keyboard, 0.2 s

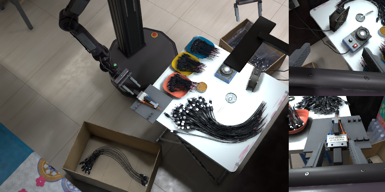R -172 1740 906, 73 39 -56, -61 -1 -79, 50. L 451 1512 1199, 14 72 -68, -98 0 -20, 110. Base. Camera 1794, -6 89 44, 100 7 0

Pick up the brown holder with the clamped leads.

R> a4 f1 w4 k1 l2
